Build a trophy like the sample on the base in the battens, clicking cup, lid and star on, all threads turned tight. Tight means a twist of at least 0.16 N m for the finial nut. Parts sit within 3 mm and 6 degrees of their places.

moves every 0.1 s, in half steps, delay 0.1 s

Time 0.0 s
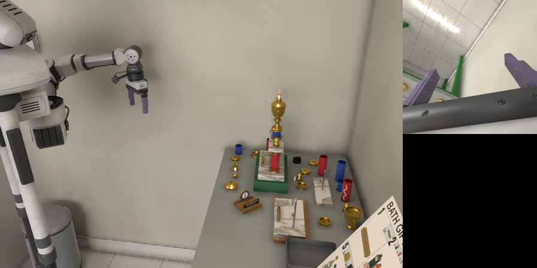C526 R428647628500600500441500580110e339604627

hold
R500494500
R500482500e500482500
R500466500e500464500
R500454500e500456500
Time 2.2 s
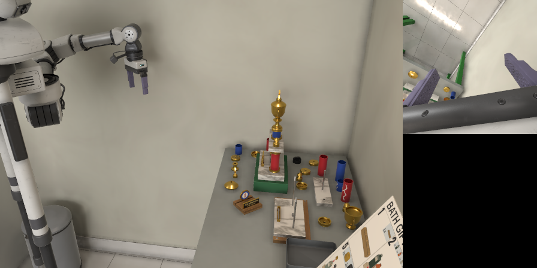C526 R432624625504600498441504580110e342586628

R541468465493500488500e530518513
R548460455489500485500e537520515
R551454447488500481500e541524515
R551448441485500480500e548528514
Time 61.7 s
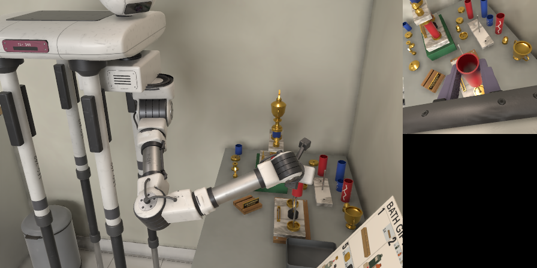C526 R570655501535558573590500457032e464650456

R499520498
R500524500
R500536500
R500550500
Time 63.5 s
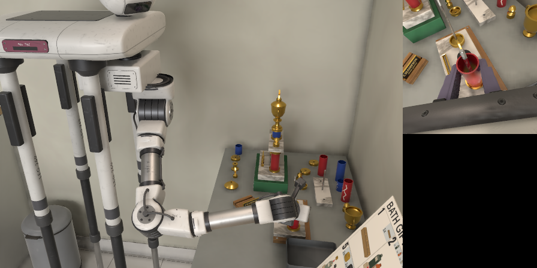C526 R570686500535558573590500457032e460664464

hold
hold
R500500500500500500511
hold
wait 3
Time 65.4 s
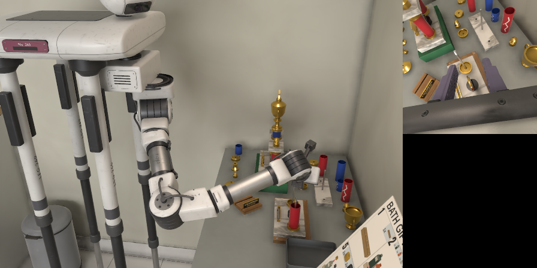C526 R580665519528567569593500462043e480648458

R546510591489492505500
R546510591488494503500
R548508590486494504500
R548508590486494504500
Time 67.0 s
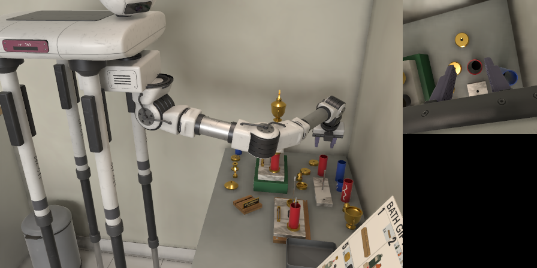C526 R618679593507590543598501482049e543627511

R502512499
R501504497
hold
hold
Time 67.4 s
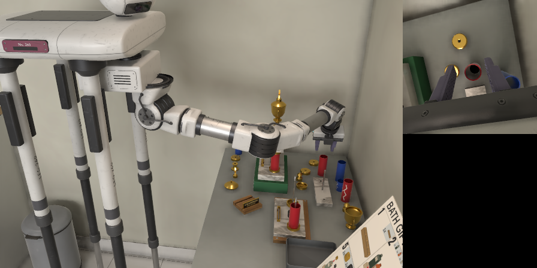C526 R618682593508590543598500482049e543628511

R498522494
R498542490
R499550492
R501544497
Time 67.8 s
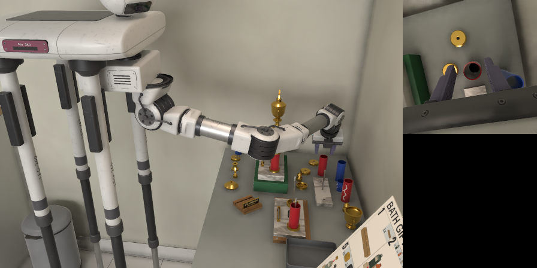C526 R618686592508590543598500482049e542631510

R500538500
R498528501
R500516500
hold
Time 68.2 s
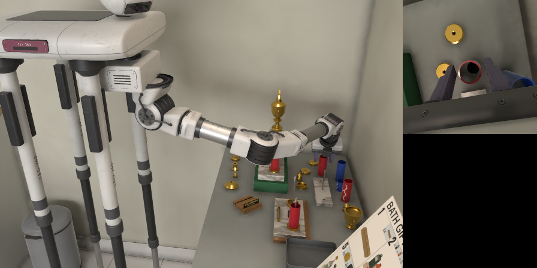C526 R618695592508590543598500482049e542635511

hold
R498500501500500500479
hold
hold
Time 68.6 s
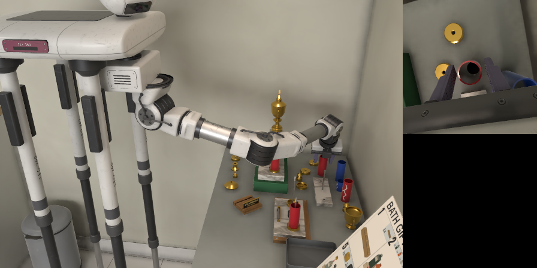C526 R618695592508590543598500482046e542635511

hold
hold
hold
R499496498500498500495
R496480491
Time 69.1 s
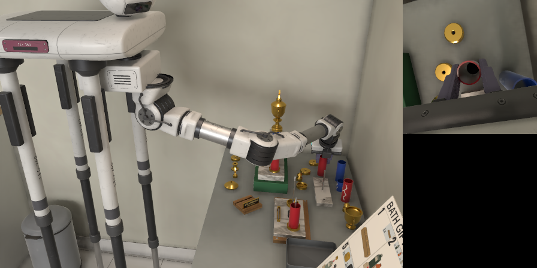C526 R618695592508590543598500482032e542635511

R488460481
R472450460e480490443
R458450438
R448450426
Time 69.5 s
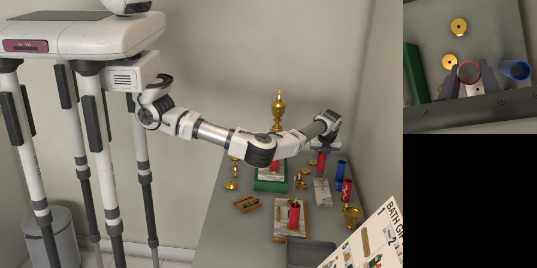C526 R612685583508590543598500482032e538632500

R446448425
R446450425
R448450425
R448450425
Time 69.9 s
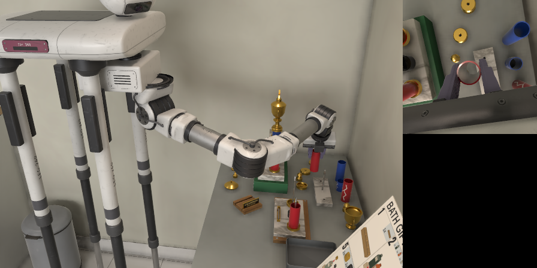C526 R602675569508590543598499482032e530630486

R447450427
R448448426
R448448425
R448450425
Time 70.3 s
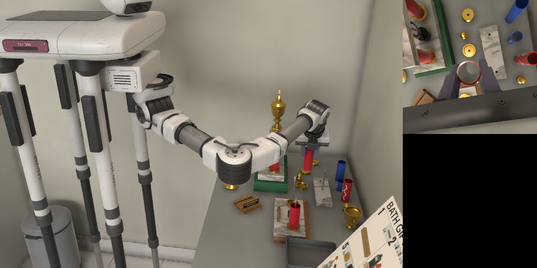C526 R589663551508590543598500482032e515625469

R448452426
R450456430
R455466437
R470488456
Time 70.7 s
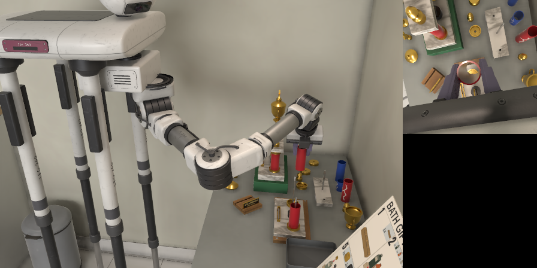C526 R578654536508590543598499483032e501622459

R486506478
R497510493
hold
hold
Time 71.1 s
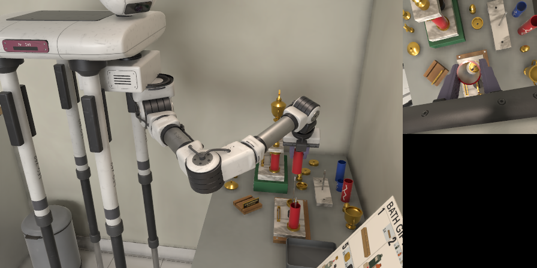C526 R576655533507590543599500483032e499622458

hold
R497510497500502500500
R492520492
R493522494
R497522497
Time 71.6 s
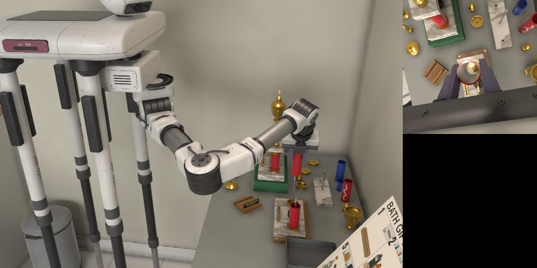C526 R576657532508590543598500482032e497624457

R499532498
R502546499
R500558500
R500568500e491540504
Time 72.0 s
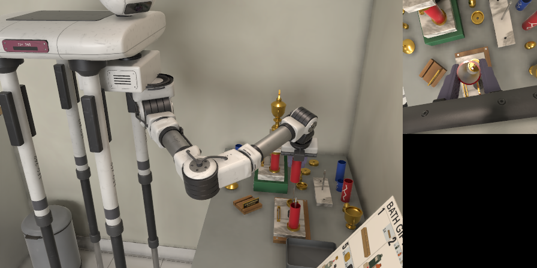C526 R575666532508590543598500482032e495629458

R500572500e492542506
R500570500e492536506
R499558498e493526505
R500544500e495520504
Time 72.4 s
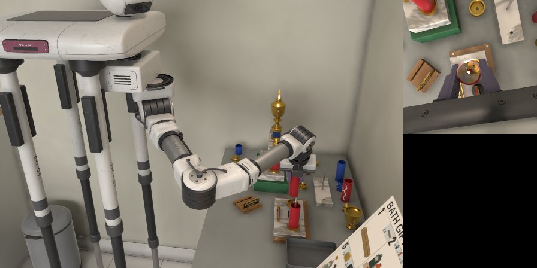C526 R575681532508590543598500482032e494637459

R500534500e495518504
R500526500
hold
hold
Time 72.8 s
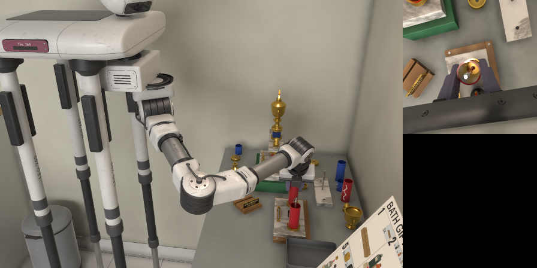C526 R575688532508590543598500482032e493640459

R500502500
hold
R500502500500500500510
hold
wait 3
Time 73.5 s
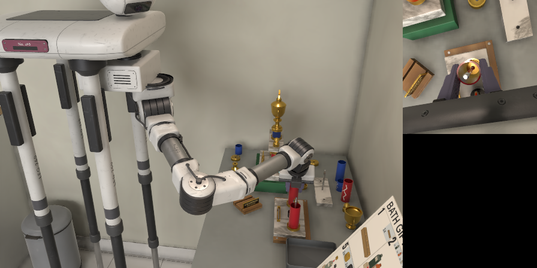C526 R575688532508590543598500482039e493640459

hold
R500494500
R500472500
R500450500
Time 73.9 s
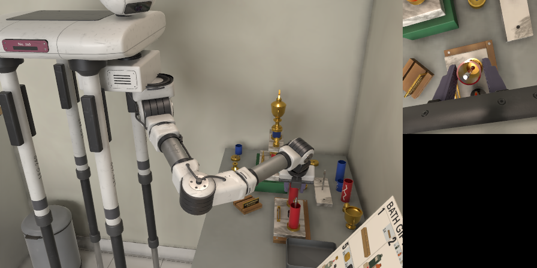C526 R575687532508590543598500482042e493639459

R501444502
R505448511500500500503
R519462538
R532476564502500499500
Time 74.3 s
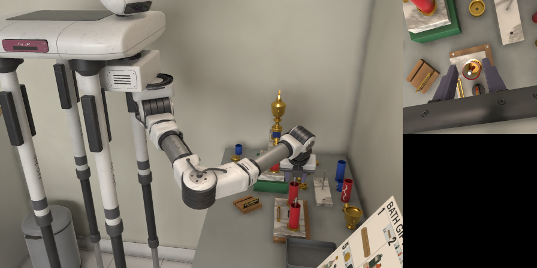C526 R576675533508590543598500482042e498633460

R539496581
R544514586504500498500
R543522588
R543522590504500498504
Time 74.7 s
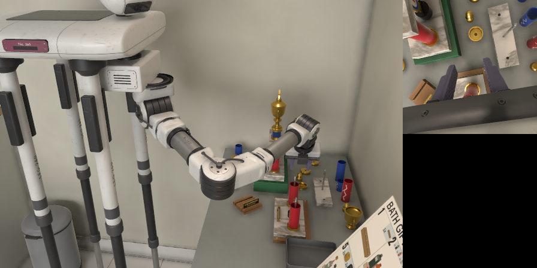C526 R585676551508589545598500482045e512633469

R543520590504500498500
R543522588504500498500e558516562
R543522588504500498500
R544522588504502498503
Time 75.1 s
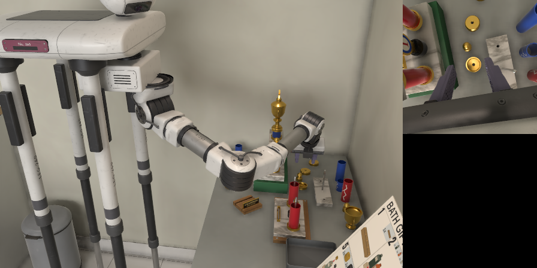C526 R594680571508588547598500482049e526636483

R544520588504502498500
R544520588504500498500
R544520588504500498500
R544522588504500498503
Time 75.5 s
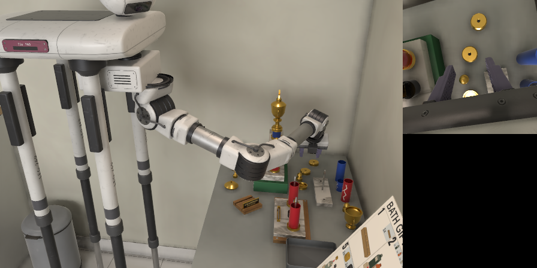C526 R604685590508587549598501482052e536636499

R544524588504500498500
R541528585504502498500
R535542570503502497500
R527552552503500497500
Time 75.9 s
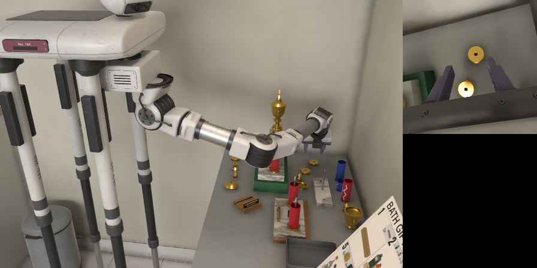C526 R613691609509585551598501482055e543638518

R516546528
R506530508
R502516499
hold
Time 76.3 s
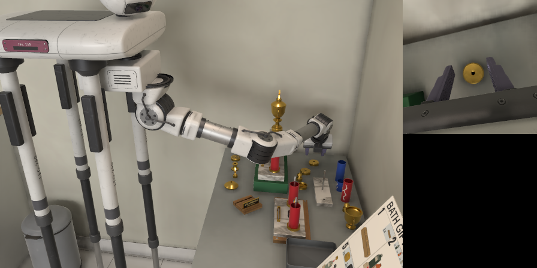C526 R616699614509585552598500482055e543641524

hold
hold
R499520494
R498538490
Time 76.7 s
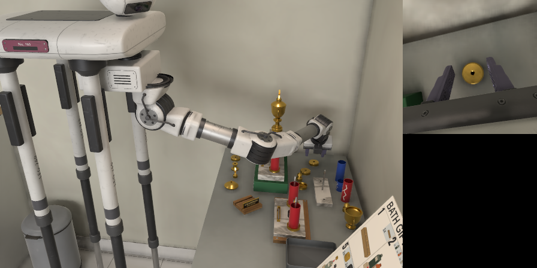C526 R616701614510585552598500482055e543642524

R498538494
R499528498
R500514500
hold
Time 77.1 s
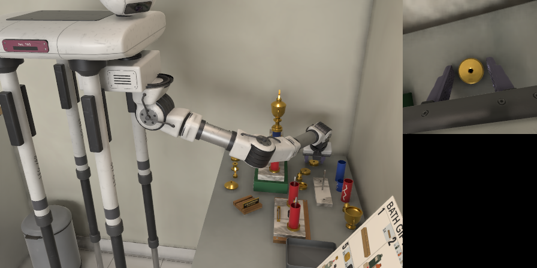C526 R616707613510585552598500482055e542644524

hold
R500500500500500500481
hold
hold
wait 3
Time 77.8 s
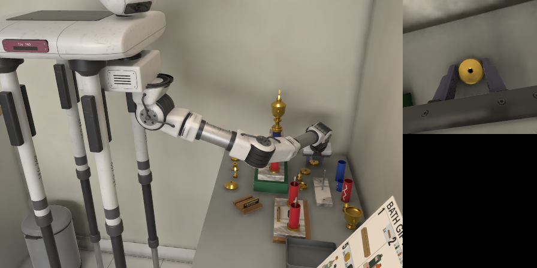C526 R616707613510585552598500482040e542644524

R498490494
R494472487500498500500
R486458467500492500500
R472456440501486502500
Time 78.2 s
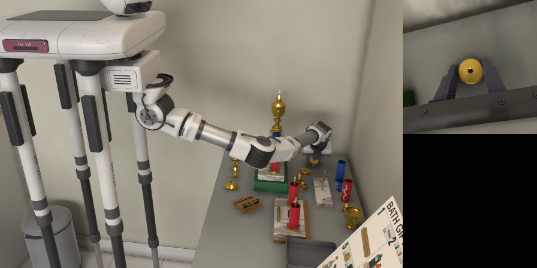C526 R615703611509585552599499483040e541643519

R461458421501482502500
R458458414501480502500
R457456412498480501500
R457456412499480503500e470494430
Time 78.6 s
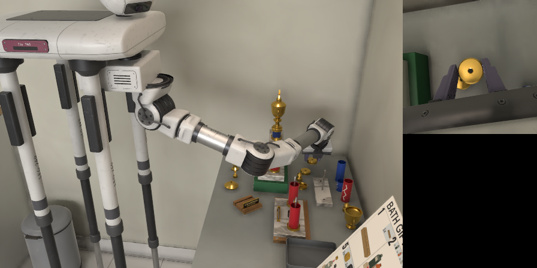C526 R608695596503585553600499494040e537641505

R459456411501480502500
R457458412501480502500
R457456412498480501500
R459456411499480503500
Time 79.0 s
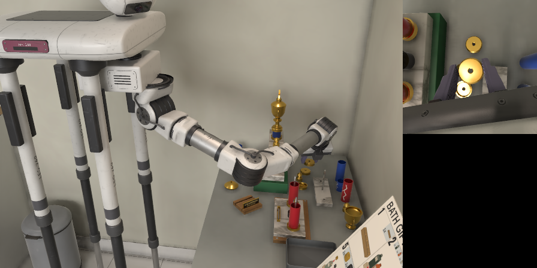C526 R599685577496585553600499509040e530640490

R459456411501480502500
R459456411501480502500
R457456412501480502500
R458456414499480503500
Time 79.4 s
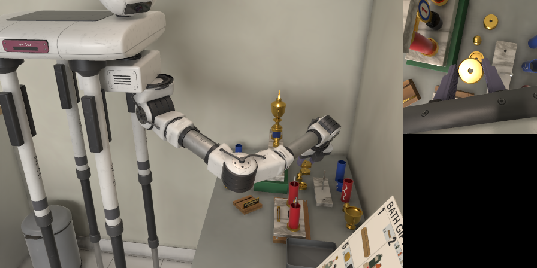C526 R589675555487585551597500525040e519635475

R459456411498480501500
R459456411500480500500
R459456411501478502500
R459456411501478502500
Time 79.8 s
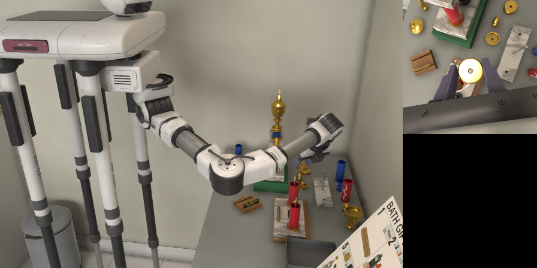C526 R579665536480585549592499539040e510630467

R460458408501480502500e461456465
R459464406498480501500e458438464
R462490418498482501500e459452470
R471534438501486502500e468492481
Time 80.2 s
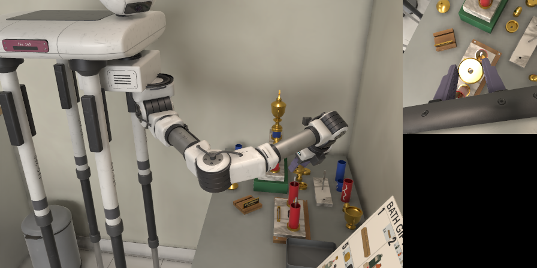C526 R571657516473585545585500552040e501620459

R483554461501492502500
R495546483
R499526498
hold
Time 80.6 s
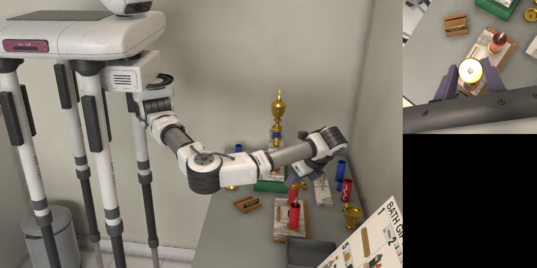C526 R568666509470585544583500556040e498624458

R500502500
hold
hold
R502500480500498500500
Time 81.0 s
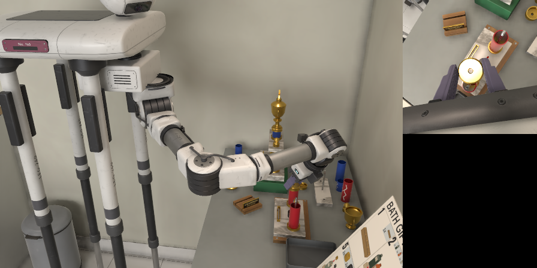C526 R567667509470585544583500556040e498624458

R504504459e496482495
R506508458e498470494
R504512470499500498500e496478495
R503516486e495498498
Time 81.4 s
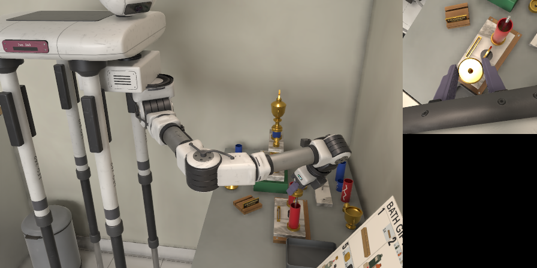C526 R568669501470585544582500557040e497620457

R500518496
R500524500
R500528500
R500532500
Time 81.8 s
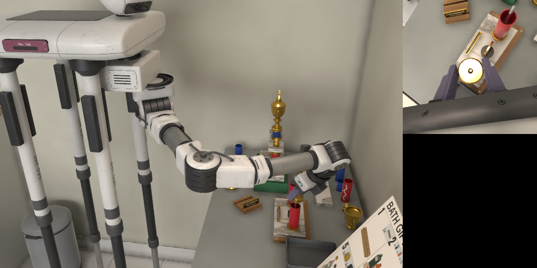C526 R569674501470585543582500557040e497622457

R500532500
R500528500
R500522500
R500512500
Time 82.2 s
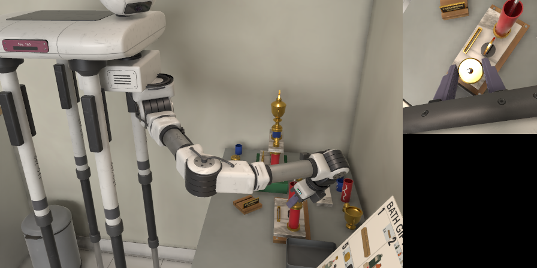C526 R568679501470585543582500557040e497625458

hold
hold
R500502500500500500511
hold
hold
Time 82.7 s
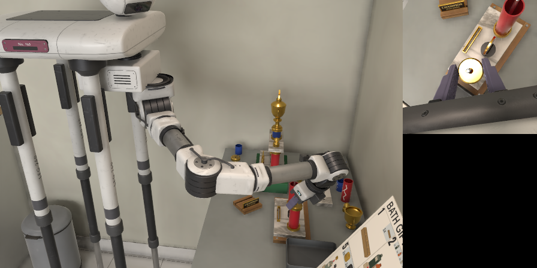C526 R568680501470585544582499557040e497626458

hold
hold
hold
R500488500
R500468500
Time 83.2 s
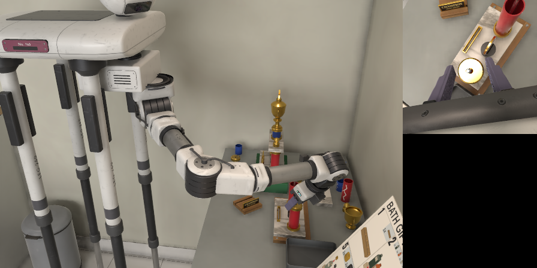C526 R568680501470585544582500557051e497625458

R502446504
R504426514
R511422535497496499500
R521436558495494498500
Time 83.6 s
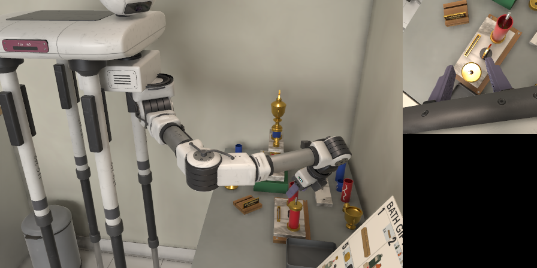C526 R570665504470586542581500558051e499618458

R528464579494494496500
R530494589494494496500
R532516593493492494503
R532526595493492494500
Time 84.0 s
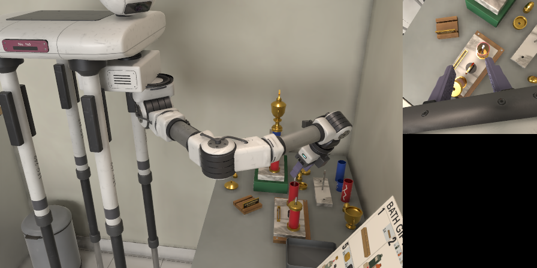C526 R575661520471588537579500562051e507615462

R532530595495494493500
R532530593495494493500
R532528593495492493500
R532528593493492494500
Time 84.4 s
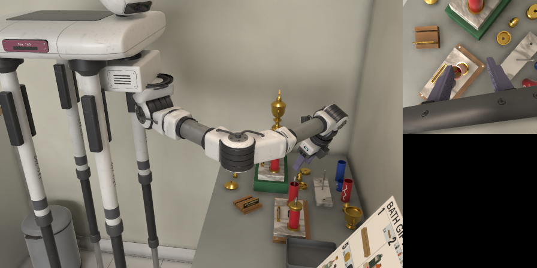C526 R583669544473591531575500567054e523617476

R532530593493494494500
R532530593495494493500
R532530593495492493500
R532530593495492493500
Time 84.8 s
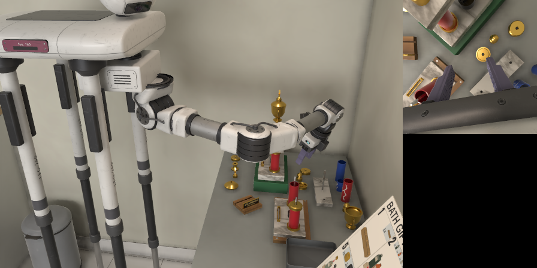C526 R590675564474593525571501571054e535618492

R533528592494494492500
R533528592494494492500
R530534589495492493500
R528546586495492493500
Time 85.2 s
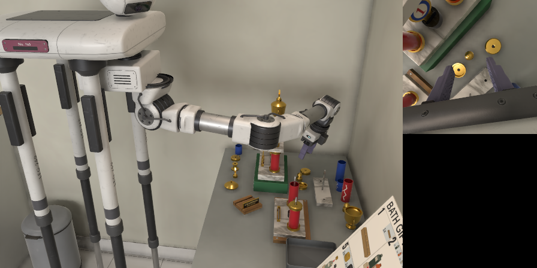C526 R597682585478596519567501575054e544620511

R526562569497494493503
R518574547
R510570524499500498500
R504550509499500498500
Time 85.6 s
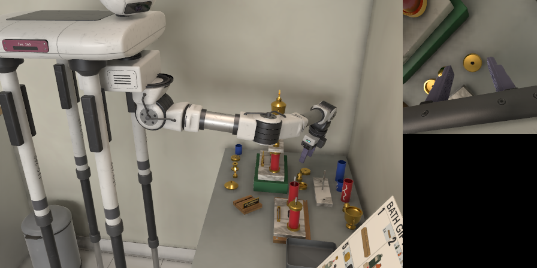C526 R601697596479596517565501576057e547626525

R501528502
hold
hold
hold
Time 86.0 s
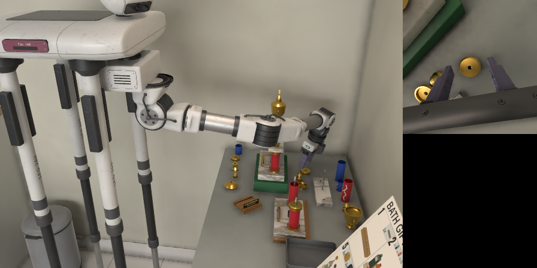C526 R601700596480597517565500576057e547628526

R501520493
R502538488
R501540493
R499528498
